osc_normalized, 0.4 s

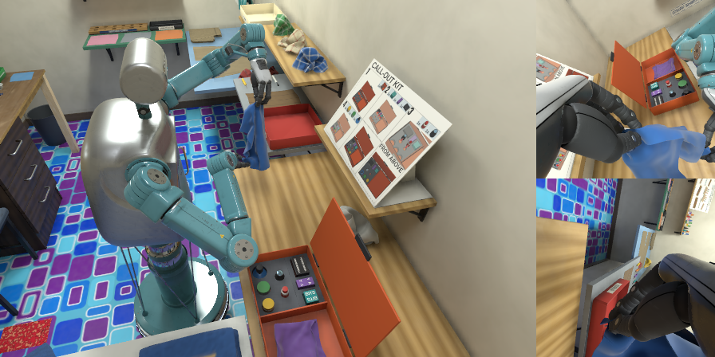R 369 17 222, 74 30 -60, -39 92 -2, 0, tips 14 38 125, 21 46 124, 4 48 126. L 438 66 446, -14 -11 -98, -33 94 -6, 0, tips 18 -45 122, 26 -58 125, 5 -52 123. Base. Camera 234 -949 1012, 17 73 -66, 97 -23 0

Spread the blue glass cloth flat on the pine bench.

[0.005, -0.097, 0.184, -0.123, 0.215, 0.056, 1.00, 0.000, 0.000, 0.000, 0.000, 0.000, 0.000, 0.000, 0.000, 0.000, 0.217, 0.154, -0.143, -0.172, 0.247, 0.121, 1.00, 0.000, 0.000, 0.000, 0.000, 0.000, 0.000, 0.000, 0.000, 0.000, 0.000, 0.000, 0.000]
